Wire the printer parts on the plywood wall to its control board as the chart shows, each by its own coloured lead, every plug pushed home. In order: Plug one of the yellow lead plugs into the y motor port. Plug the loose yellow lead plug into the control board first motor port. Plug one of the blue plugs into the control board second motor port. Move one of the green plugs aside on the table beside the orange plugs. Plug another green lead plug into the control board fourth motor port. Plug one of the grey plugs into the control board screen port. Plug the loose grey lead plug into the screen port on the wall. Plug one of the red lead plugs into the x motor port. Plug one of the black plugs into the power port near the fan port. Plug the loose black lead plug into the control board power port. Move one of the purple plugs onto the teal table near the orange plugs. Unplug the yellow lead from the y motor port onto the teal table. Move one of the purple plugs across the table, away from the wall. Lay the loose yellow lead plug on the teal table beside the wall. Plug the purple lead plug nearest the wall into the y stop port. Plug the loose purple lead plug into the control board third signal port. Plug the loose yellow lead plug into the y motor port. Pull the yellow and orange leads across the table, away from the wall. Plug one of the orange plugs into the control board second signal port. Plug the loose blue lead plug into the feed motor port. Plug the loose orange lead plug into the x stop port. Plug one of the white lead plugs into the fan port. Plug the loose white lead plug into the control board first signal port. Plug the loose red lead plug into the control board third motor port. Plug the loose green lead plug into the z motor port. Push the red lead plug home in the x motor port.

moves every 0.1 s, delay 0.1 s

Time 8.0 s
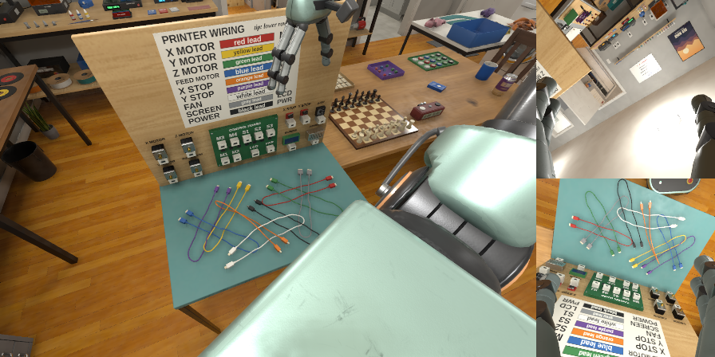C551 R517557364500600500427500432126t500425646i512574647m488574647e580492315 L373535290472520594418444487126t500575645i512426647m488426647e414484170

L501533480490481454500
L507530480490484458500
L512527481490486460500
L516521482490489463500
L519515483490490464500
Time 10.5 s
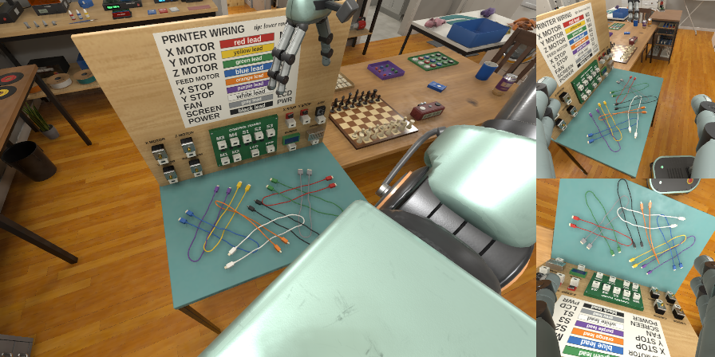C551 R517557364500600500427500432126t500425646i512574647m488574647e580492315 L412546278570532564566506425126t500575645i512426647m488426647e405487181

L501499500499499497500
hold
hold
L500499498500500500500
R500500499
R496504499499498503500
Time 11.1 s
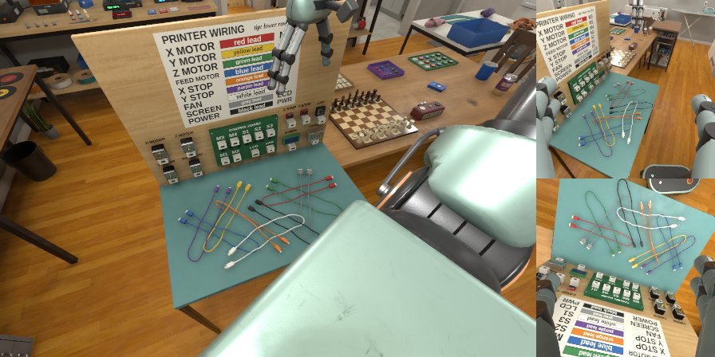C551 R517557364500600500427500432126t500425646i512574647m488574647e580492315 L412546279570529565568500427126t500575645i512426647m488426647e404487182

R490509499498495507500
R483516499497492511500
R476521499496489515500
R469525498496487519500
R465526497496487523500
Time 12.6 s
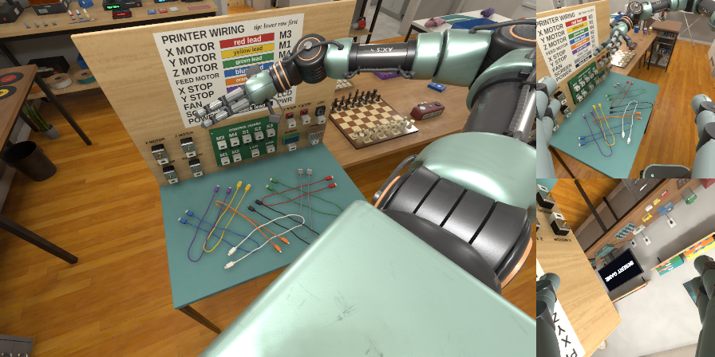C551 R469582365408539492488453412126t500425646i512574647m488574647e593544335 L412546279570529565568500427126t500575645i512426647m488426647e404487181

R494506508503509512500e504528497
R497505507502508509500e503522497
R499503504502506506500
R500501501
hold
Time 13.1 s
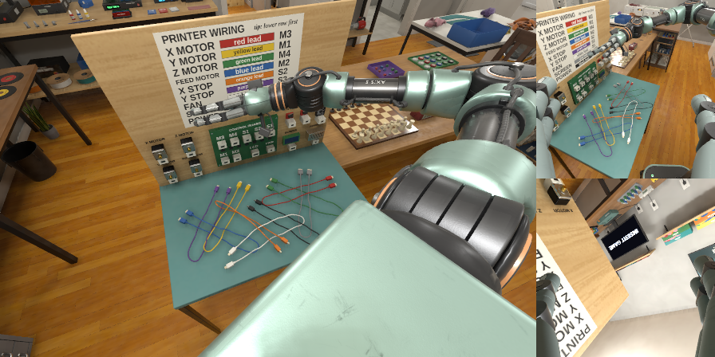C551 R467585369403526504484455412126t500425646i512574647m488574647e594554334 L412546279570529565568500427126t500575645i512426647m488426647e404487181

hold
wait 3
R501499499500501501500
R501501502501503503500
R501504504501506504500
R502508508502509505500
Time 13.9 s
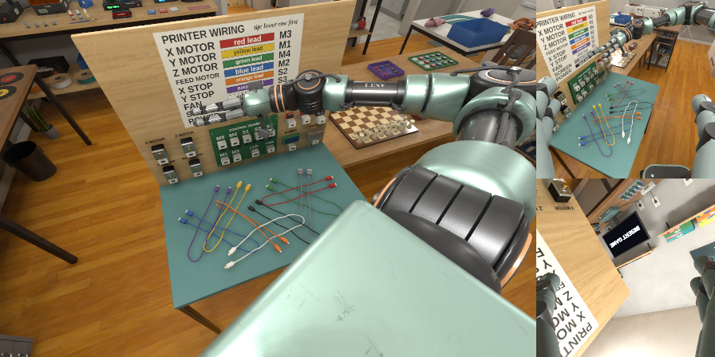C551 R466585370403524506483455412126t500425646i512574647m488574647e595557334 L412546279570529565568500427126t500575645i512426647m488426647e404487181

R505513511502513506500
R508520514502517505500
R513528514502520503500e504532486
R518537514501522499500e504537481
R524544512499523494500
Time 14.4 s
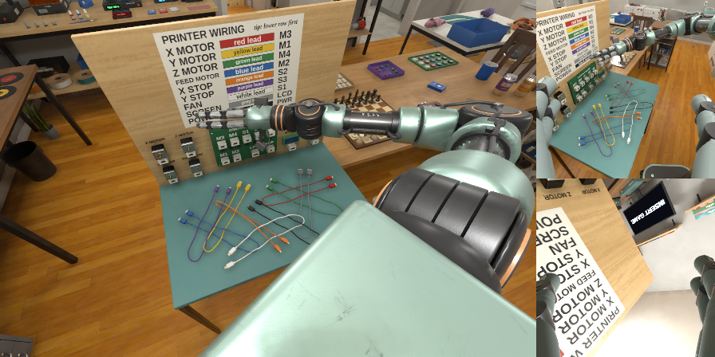C551 R469594377406515531465456417126t500425646i512574647m488574647e596571329 L412546279570529565568500427126t500575645i512426647m488426647e404487181

R529553506497522490500
R533559499495521486500
R535563490492519482500
R535562480490515480500
R534561473488511479500
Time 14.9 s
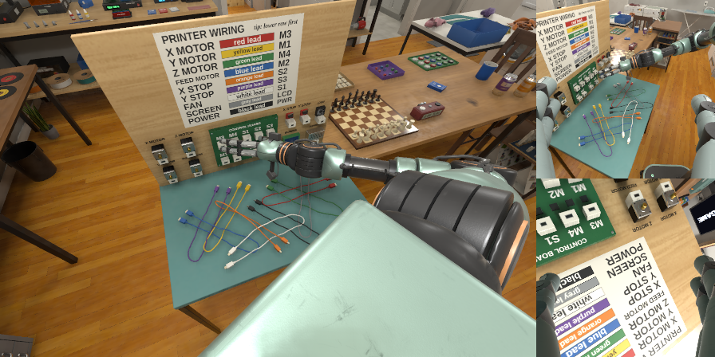C551 R484623380430535562429462441126t500425646i512574647m488574647e598590314 L412546279570529565568500427126t500575645i512426647m488426647e404487182

R531555468487507481500
R526545467488504483500
R521536469489502486500
R515526475491501489500
R511517482493501493500
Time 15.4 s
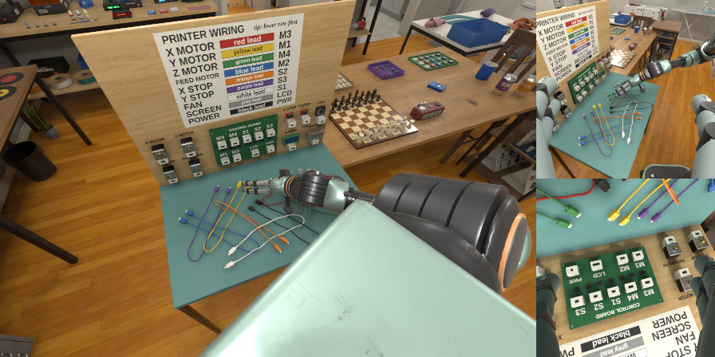C551 R500651365454566559413478457126t500425646i512574647m488574647e598601298 L411546279570529565568500427126t500575645i512426647m488426647e404487182

R506508490496500496500
hold
hold
hold
hold
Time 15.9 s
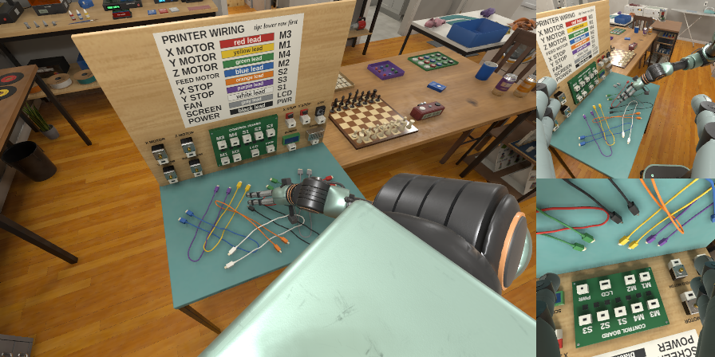C551 R503657360459573554411481458126t500425646i512574647m488574647e598603294 L411546279570529565568500427126t500575645i512426647m488426647e404487182

hold
hold
R501498499
hold
hold
hold
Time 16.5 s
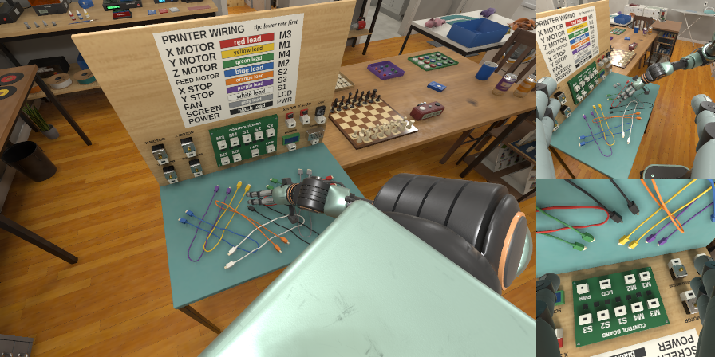C551 R503656360459573555411481458126t500425646i512574647m488574647e598602295 L411546279570529565568500427126t500575645i512426647m488426647e404487182

R500499499500506500500t500508500i500492500m500492500
R498500501500513500500t500512500i500488500m500488500
R495503508501519500500t500511500i500489500m500489500
R491507516501525500500t500509499i500490499m500490499
R487512526500530500500t500507500i500489500m500489500
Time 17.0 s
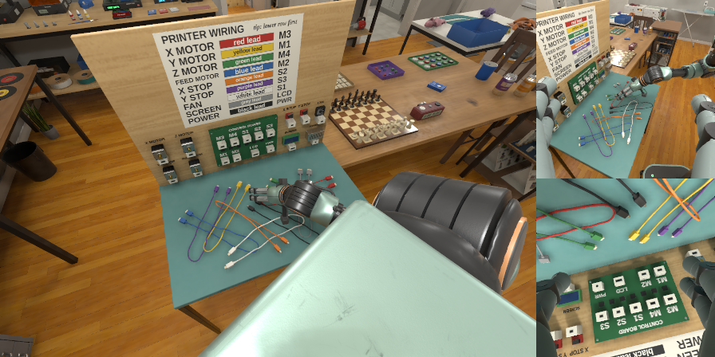C551 R502657363471573562404481478108t500437646i512562647m488562647e588613286 L411546279570529565568500427126t500575645i512426647m488426647e404487182

R483516534500533500500t500506500i500489500m500489500
R480518539500536500500t500506500i500488500m500488500 L501500500
R479518541500536500500t500507500i500489500m500489500
R480516538500536500500t500507500i500489500m500489500
R485514532501534500500t500508500i500488500m500488500
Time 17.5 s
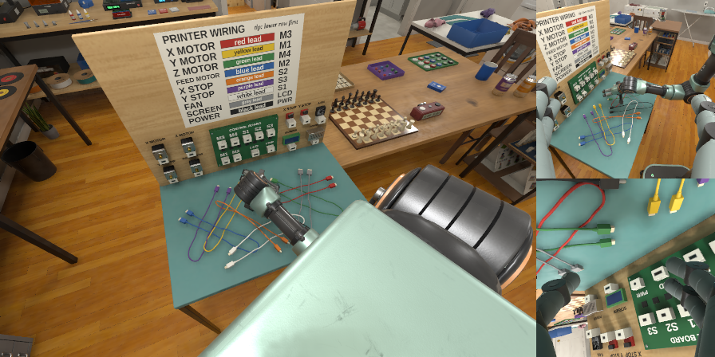C551 R493667382512573567409481537081t500447646i512545647m488545647e545630284 L412547279570529565568500427126t500575645i512426647m488426647e404487182

R490508523501529500500t500508500i500488500m500488500
R495503513501523500500t500509500i500488500m500488500
R499500505500515500500t500509500i500488500m500488500
Rt500509500i500488500m500488500
Rt500512500i500494500m500494500
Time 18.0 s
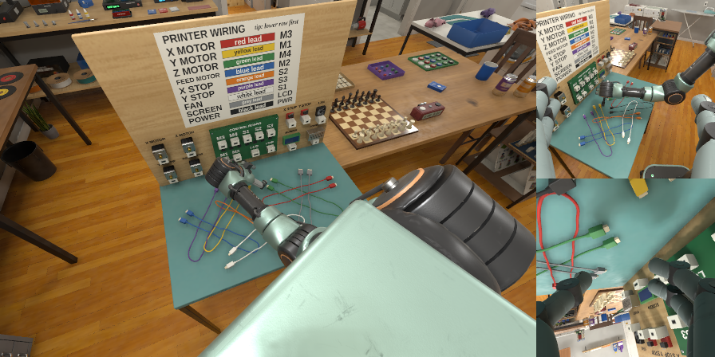C551 R490670390539573556432481571052t500459646i512528647m488528647e521625298 L412546279570529565568500427126t500575645i512426647m488426647e405487181

Rt500512500i500494500m500494500
Rt500512500
Rt500502499i500497499m500497499
Rt500510497i500491497m500491497
R501500500t500505500i500499500m500499500
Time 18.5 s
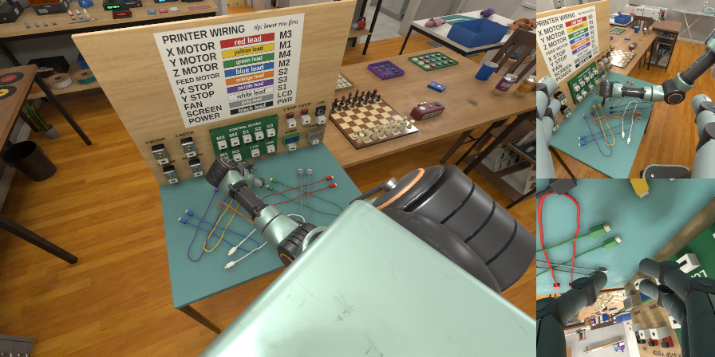C551 R490670390539573556432481571031t500472645i512521646m488521646e521624299 L412546279570529565568500427126t500575645i512426647m488426647e404487181

R501500500t500508498i500496499m500496499
R501500500t500498501i500504501m500504501
Rt500500501i500503501m500503501
R501499500
B500500503
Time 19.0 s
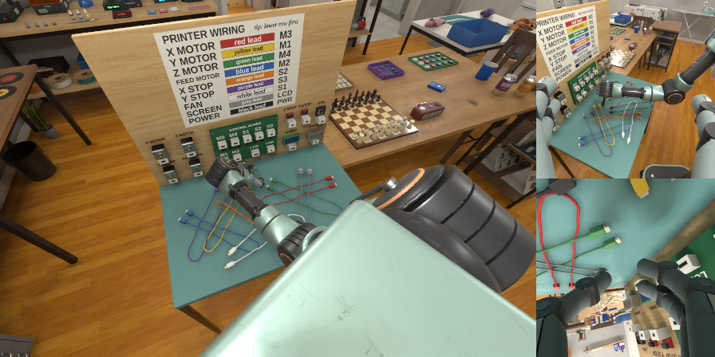C551 R490670391539573556432481571025t500478645i512520646m488520646e521624299 L412546279570529565568500427126t500575645i512426647m488426647e404487181

B503500514
B506500530
B508500541
B507500539
B505500524
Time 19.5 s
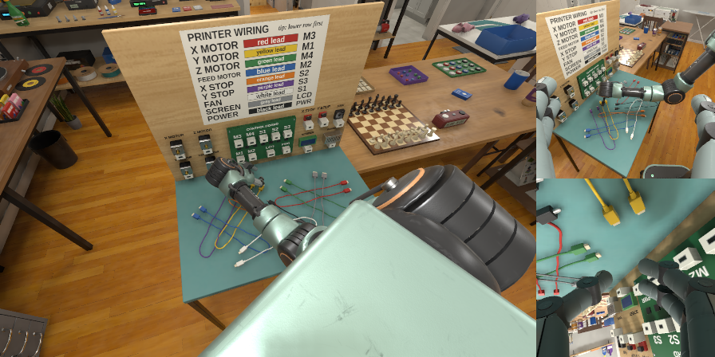C551 R490670391538573556432481571025t500478646i512520647m488520647e522624298 L412546279570529565568500427126t500575645i512426647m488426647e404487183

hold
hold
hold
hold
hold
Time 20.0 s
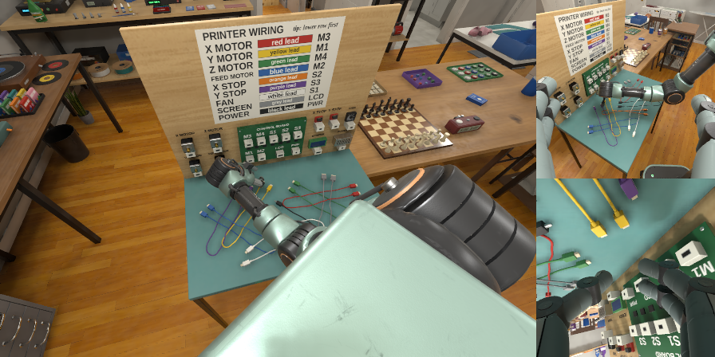C551 R490670391538573556432481571025t500478646i512520647m488520647e521624299 L412546279570529565568500427126t500575645i512426647m488426647e404487181

hold
hold
hold
hold
hold
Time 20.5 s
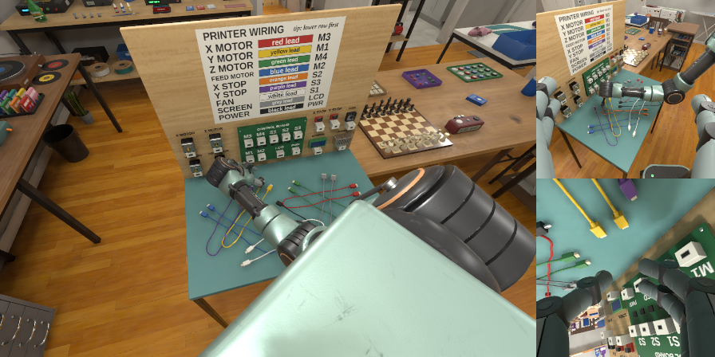C551 R490670391539573556432481571025t500478646i512520647m488520647e521624299 L412546279570529565568500427126t500575645i512426647m488426647e405487181

R501500500 L502500499
R501505500e499505501 L501505499e500506503
R500513500e499514501 L500514500e500514503
R501521499e499521501 L501521500e499521503
R501524499e499522501 L501524499e499523503
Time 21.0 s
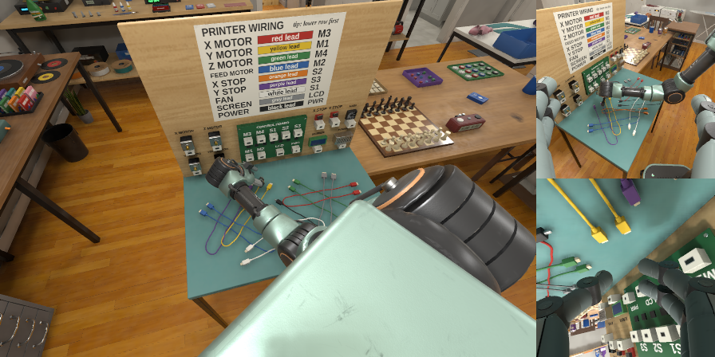C551 R490671391539573556432481571025t500478646i512520647m488520647e521623299 L412547279570529565568500427126t500575645i512426647m488426647e404486182

R501524500e499521501 L502524499e498523502
R501520500e499521501 L502520499e500521502
R501511499e499517501 L501511499e502516501
R501504499
hold
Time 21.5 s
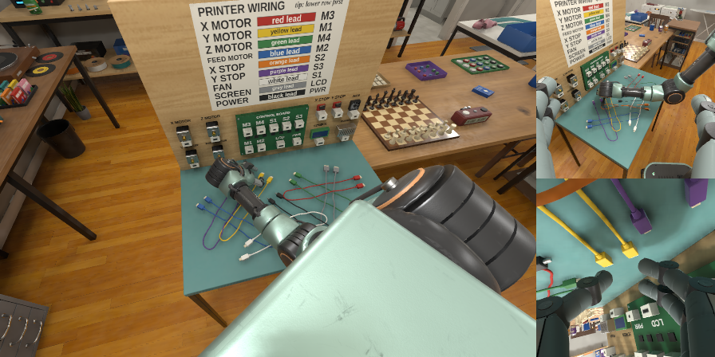C551 R490670391539573556432481571025t500478646i512520647m488520647e521624299 L412546279570529565568500427126t500575645i512426647m488426647e405487181

L502499499
hold
hold
R502505505
R504510510500499500500
R505513514500497500500
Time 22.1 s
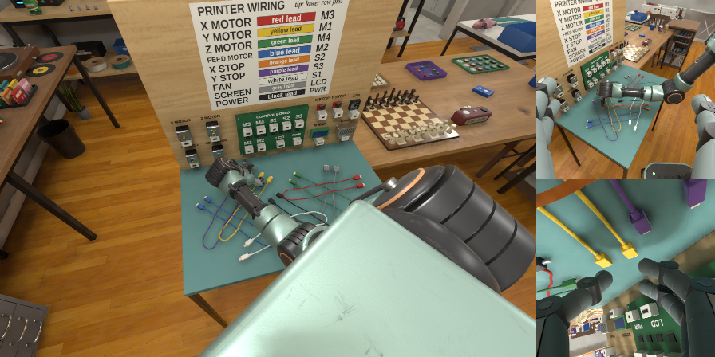C551 R490671391539573556432481571025t500478646i512520647m488520647e521624300 L412546279570529565568500427126t500575645i512426647m488426647e404487182

R506515513500496500500
R505515510500497500500
R504513506500498501500
R504509503
R504506501
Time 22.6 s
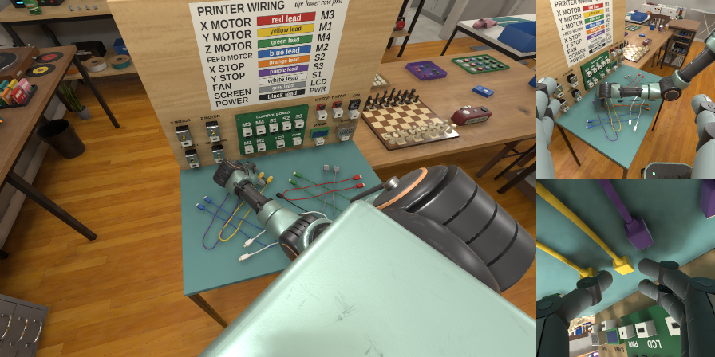C551 R492679398536573558428481567025t500478646i512520647m488520647e522623304 L412546279570529565568500427126t500575645i512426647m488426647e404487181

R503503500
hold
hold
hold
Rt500505500i500495500m500495500
hold
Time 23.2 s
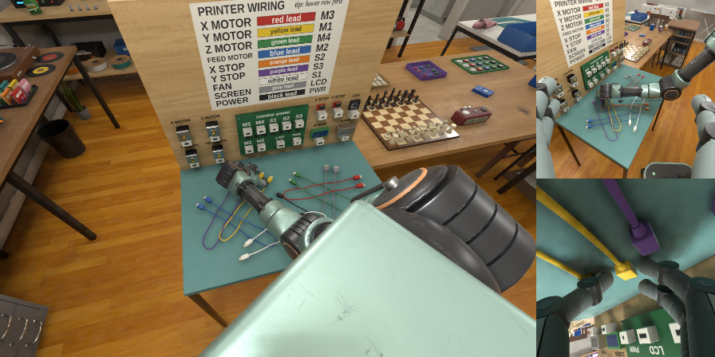C551 R493680398536573558428481567024t500479645i512520647m488520647e523623304 L412546279570529565568500427126t500575645i512426647m488426647e404487182

Ri500495500m500495500
Rt500505500i500494500m500495500
Rt500505500m500495500
Rt500505500i500494500m500495500
Rt500505500i500493499m500494500
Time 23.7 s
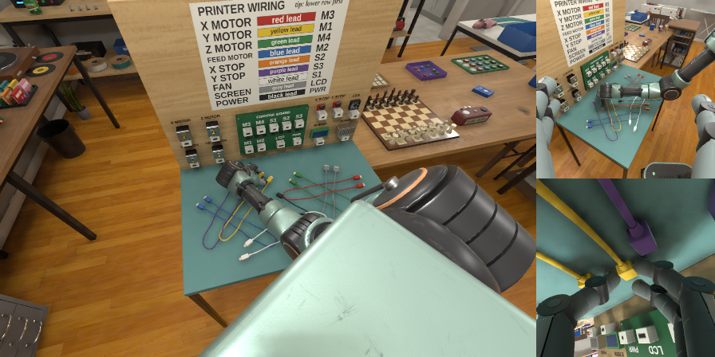C551 R492680398535573559428481567010t500487646i512516648m488513647e523623304 L412546279570529565568500427126t500575645i512426647m488426647e404487182

Rt500499500i500498499m500494500
Rm500494500
Rt500507497i500492497m500496498
Rt500520491i500483494m500489494
Rt500529484i500474488m500482489
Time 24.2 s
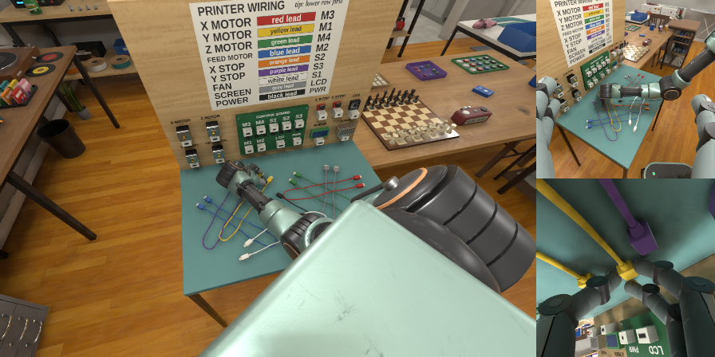C551 R492680398535573559428481567005t500489645i512516647m488505646e523623304 L412546279570529565568500427126t500575645i512426647m488426647e404487182

Rt500528483i500470486m500482490
Rt500525484i500469485
Rt500524485m500488493
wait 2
Rm500514504
hold
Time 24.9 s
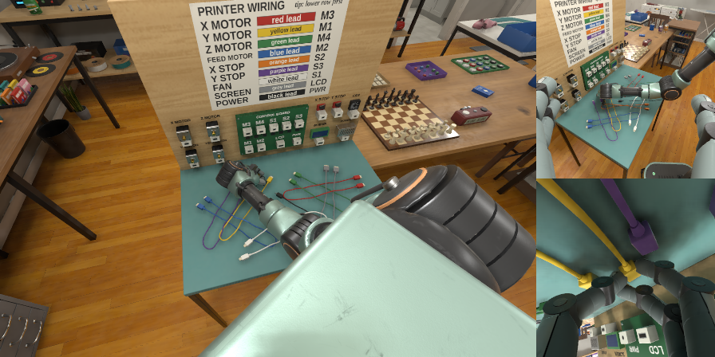C551 R492680398535573559428481567000t500493644i512517648m488497642e523623304 L412546279570529565568500427126t500575645i512426647m488426647e404487182

Rm500521508
Rt500523486i500468484m500522507
Rt500522487i500466484
Rt500521487i500466483m500522506
Ri500465483
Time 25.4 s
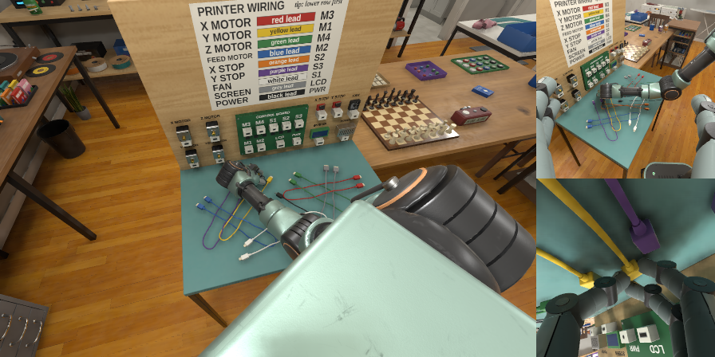C551 R493680398535573559428481567000t500496643i512519648m488506644e523623304 L412546279570529565568500427126t500575645i512426647m488426647e404487182

Rt500520487m500522506
hold
hold
R497487500500498501500
R491475499501495502500
R472475495503488504500m500520502
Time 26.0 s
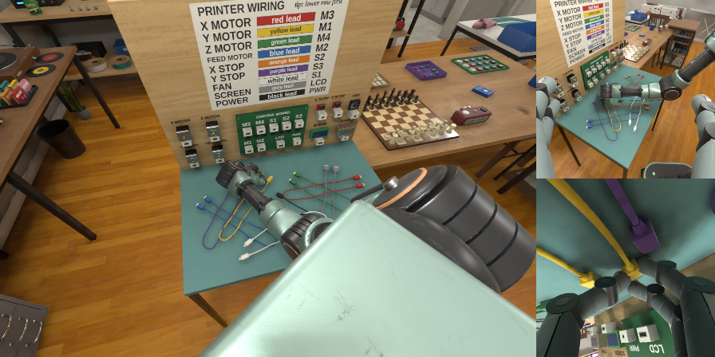C551 R492679398535573559428481567004t500497642i512519648m488517648e523623304 L412546279570529565568500427126t500575645i512426647m488426647e404487182

R452485489505482506500m500518500
R439491485506479507500m500517499
R437495483505480507500m500516498
R438497482504480508500m500516497
R438498482503480508500m500514497
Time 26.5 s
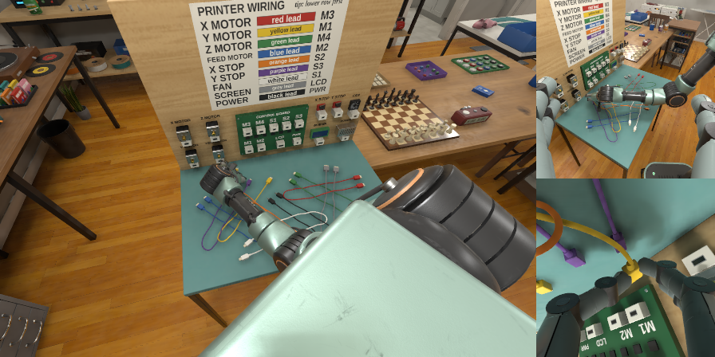C551 R467671393508570571414469541018t500497642i512520649m488544649e517625294 L412546279570529565568500427126t500575645i512426647m488426647e404487182

R442499483502479509500
R444498487502477510500
R461498502501482508500
R480498517501489505500
R494499517500495503500
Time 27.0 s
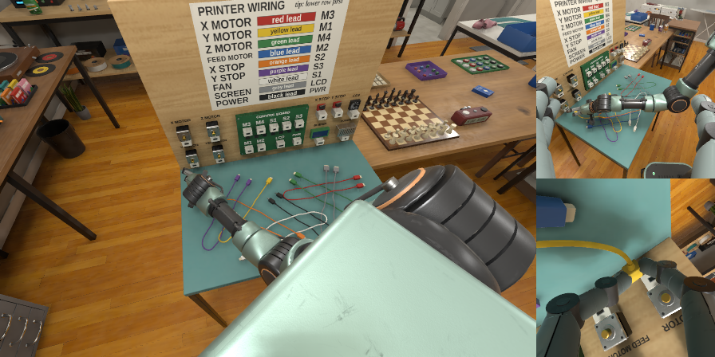C551 R437670387472566570411455508024t500497642i512520649m488557647e511623291 L412546279570529565568500427126t500575645i512426647m488426647e405487182

hold
hold
R501498500
hold
hold
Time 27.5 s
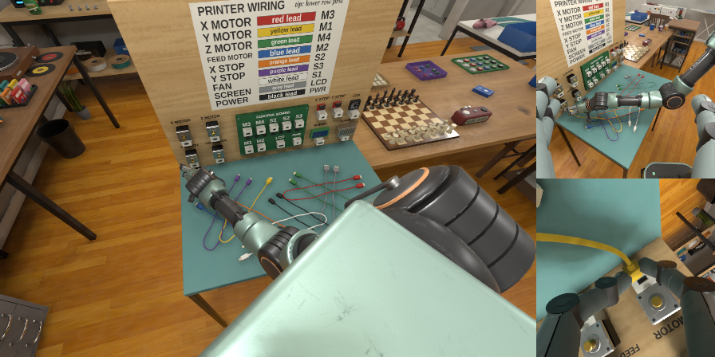C551 R435670391468565568412452504024t500497642i512520649m488557647e510622296 L412546279570529565568500427126t500575645i512426647m488426647e404487181

hold
hold
hold
hold
hold
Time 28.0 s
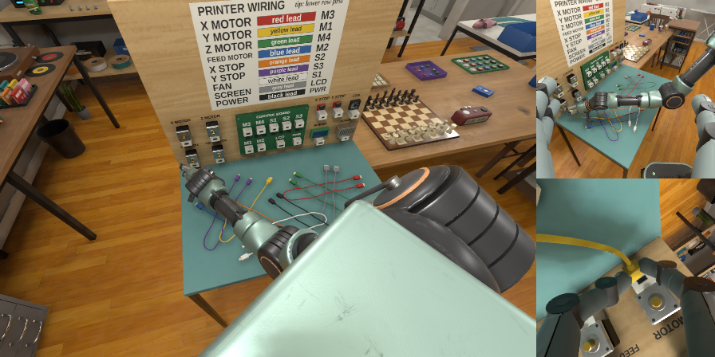C551 R435670391468565569412452504024t500497642i512520649m488557647e510622296 L412546279570529565568500427126t500575645i512426647m488426647e404487181

R501499502498495502500
R501498506495491503500
R502498509494490504500
R501498510494491505500
R500499509495492504500
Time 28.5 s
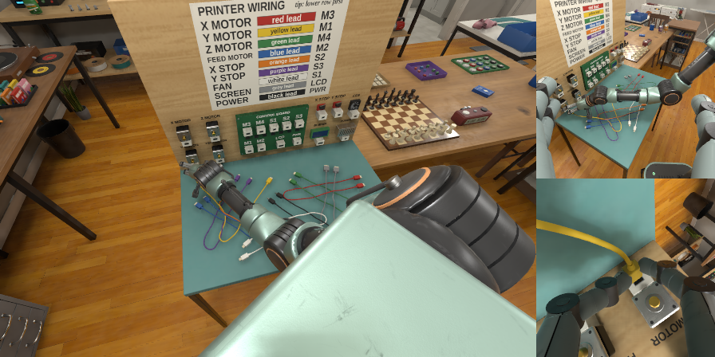C551 R435670394457568560414449497024t500497642i512520649m488558647e514621300 L412546279570529565568500427126t500575645i512426647m488426647e404487181

R499497509497494503500
R499498507
R499499506
R499499505
R500499505
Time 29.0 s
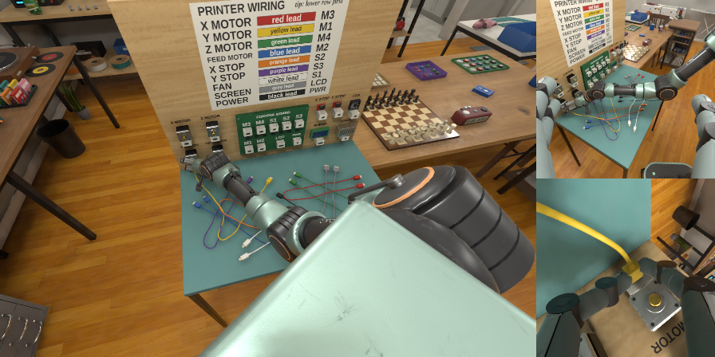C551 R433670398451568554416446493024t500498641i512520649m488558647e515619307 L412546279570529565568500427126t500575645i512426647m488426647e404487181

R500499505
R500499507
R499499509
R499499510
R499499511
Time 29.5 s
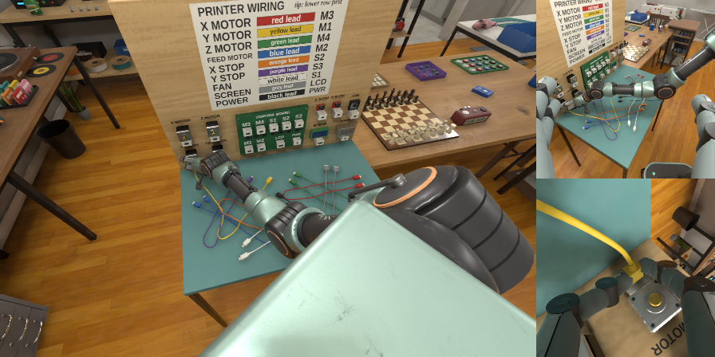C551 R433670400451569554416446493024t500498641i512520649m488558647e514618310 L412546279570529565568500427126t500575645i512426647m488426647e404487183

R499499511 L501500502
R499500509
R499498507
R500498504
R501498501
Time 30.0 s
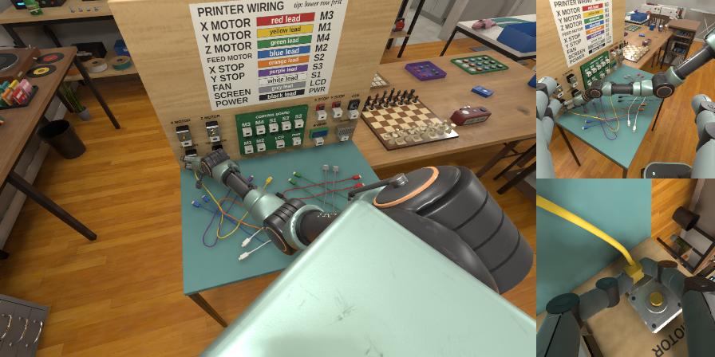C551 R432670401451569553416446493023t500499641i512521649m488558647e513617311 L412546279570529565568500427126t500575645i512426647m488426647e404487183

R501498500
hold
R501498501
hold
hold
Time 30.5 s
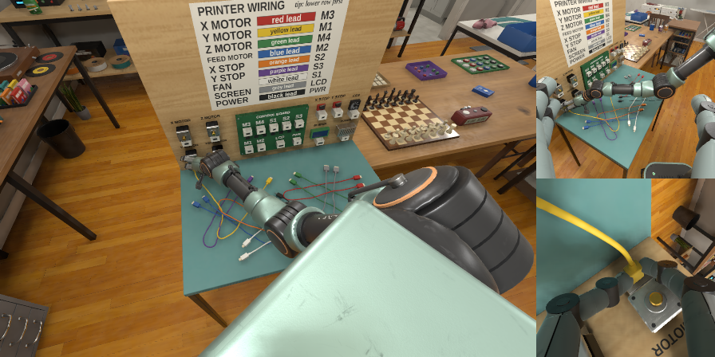C551 R433670400451569554416446493023t500498641i512521649m488558647e514618309 L412546279570529565568500427126t500575645i512426647m488426647e404487182

Rt500500499i500486495
Rt500482503i500507500
Rt500483502i500510500
Rt500483501i500513500
Rt500492501i500507500
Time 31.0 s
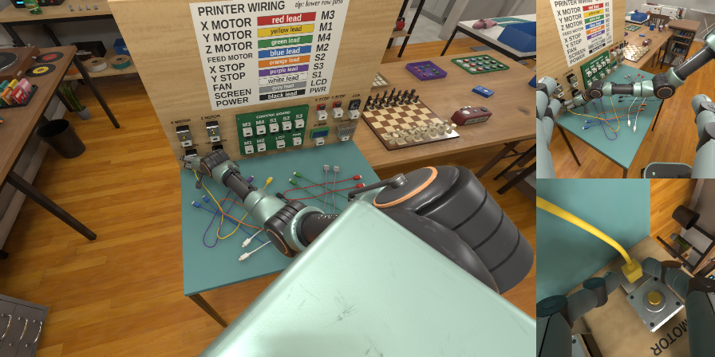C551 R433670400451568554416446493041t500484643i512526649m488558647e514618309 L412546279570529565568500427126t500575645i512426647m488426647e405487182

Rt500500502i500499499
Ri500495498
hold
Rt500502501
hold
hold
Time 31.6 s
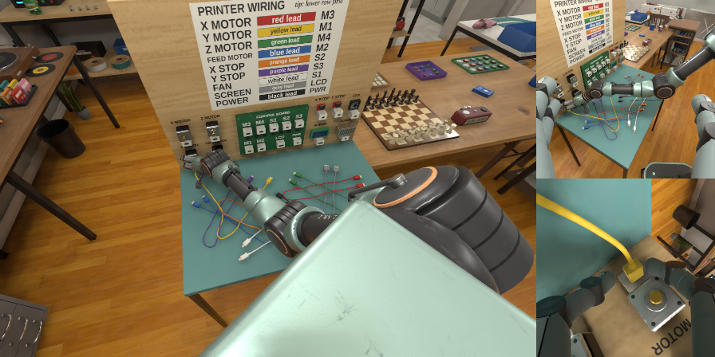C551 R433670400451568554416446493042t500482645i512527647m488558647e514618309 L412546279570529565568500427126t500575645i512426647m488426647e404487181

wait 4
R501498499
hold
hold
hold
R503493491t500496500i500494499m500491500
R508487482500501499500m500488500
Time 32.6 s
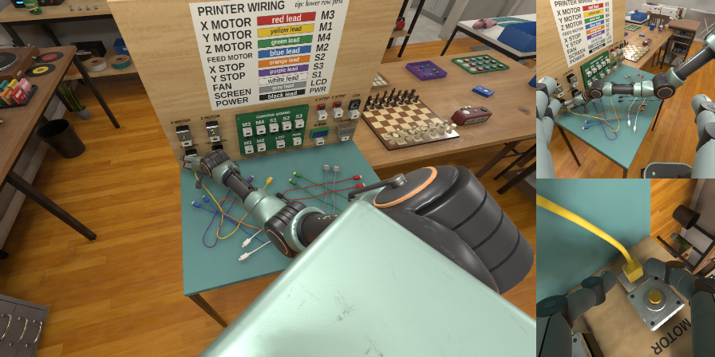C551 R433670400451568554416446493042t500483645i512526647m488557647e514618309 L412546279570529565568500427126t500575645i512426647m488426647e404487181

R521486475501507497500i500495500m500488500
R536488475502514494500m500488500
R550495481502518492500m500488500
R558502489502520491500m500488500
R562506494501521491500m500488500
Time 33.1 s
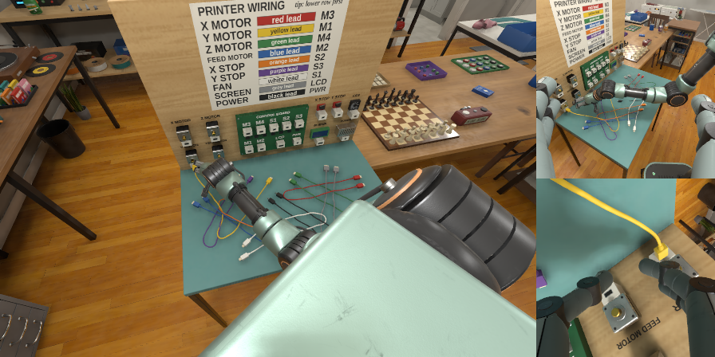C551 R450665389469571564412453509034t500479645i512521647m488539647e521626295 L412546279570529565568500427126t500575645i512426647m488426647e404487182

R563507496501521491500m500488500
R563507496500521491500m500488500
R564507495499522490500t500501500i500499500m500499500
R561506495498524489500t500506498i500495498m500499499
R555506496497525489500t500500499i500499500m500498500
